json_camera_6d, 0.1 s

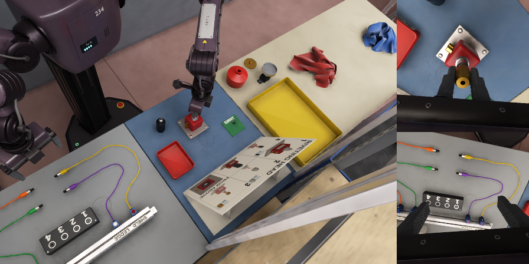R -428 74 751, -13 42 90, 60 -69 41, 110. L -9 -82 1084, -14 42 90, 30 -85 44, 23. Base. Camera 1061, 13 -43 -90
{"right": {"position": [-0.428, 0.074, 0.751], "rotation": [-0.789, -0.593, 0.161, 0.600, -0.686, 0.412], "gripper": 0.110}, "left": {"position": [-0.009, -0.082, 1.084], "rotation": [-0.945, -0.328, 0.011, 0.299, -0.847, 0.441], "gripper": 0.023}, "base": [0.000, 0.000, 0.000]}

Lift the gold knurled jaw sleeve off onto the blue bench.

{"right": {"position": [-0.428, 0.075, 0.752], "rotation": [-0.789, -0.593, 0.162, 0.600, -0.685, 0.413], "gripper": 0.110}, "left": {"position": [-0.008, -0.096, 1.063], "rotation": [-0.929, -0.369, 0.034, 0.345, -0.829, 0.439], "gripper": 0.000}, "base": [0.000, 0.000, 0.000]}
